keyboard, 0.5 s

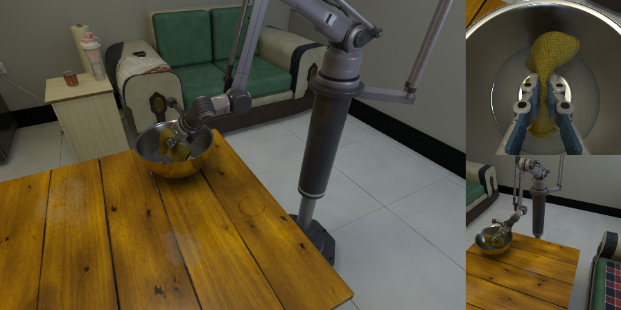R -198 493 732, -50 75 44, 67 1 75, 9. Camera 1227, 0 60 80, 100 1 0

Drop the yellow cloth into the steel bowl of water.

> f6 w1 x4
